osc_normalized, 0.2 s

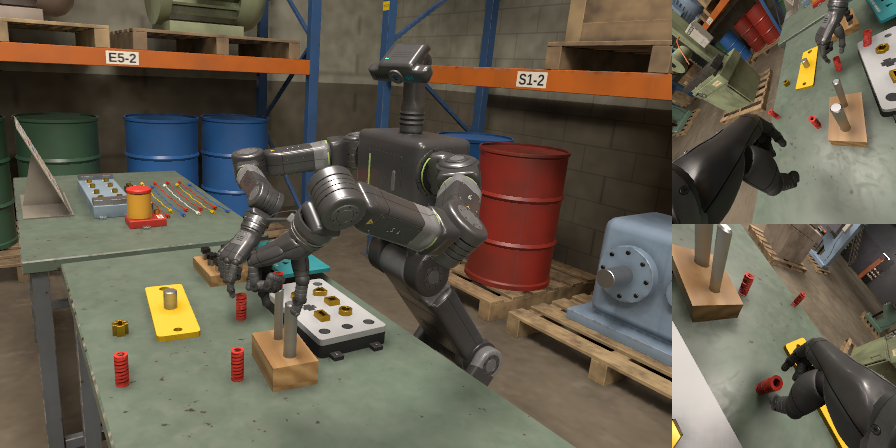R 478 28 76, 0 0 -100, 89 46 0, 25, tips 15 19 125, 15 74 126, 6 44 74, -10 40 66, -22 40 59. L 556 426 217, 0 0 -100, -49 87 0, 26, tips 15 -18 125, 15 -75 125, 7 -43 74, -10 -40 66, -22 -39 59. Base. Camera 903 1186 589, -49 -83 -27, -87 49 5

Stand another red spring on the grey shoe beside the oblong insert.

[-0.005, 0.003, -0.044, 0.000, 0.000, 0.000, 0.65, 0.000, 0.037, 0.000, 0.000, -0.040, 0.001, 0.000, 0.000, 0.000, 0.000, 0.000, 0.000, 0.000, 0.000, 0.000, 0.000, 0.000, 0.000, 0.000, 0.000, 0.000, 0.46, 0.000, 0.000, 0.000, 0.000, 0.000, 0.000, 0.000, 0.000, 0.000, 0.000, 0.000, 0.000, 0.000, 0.000, 0.000, 0.000, 0.000, 0.000]
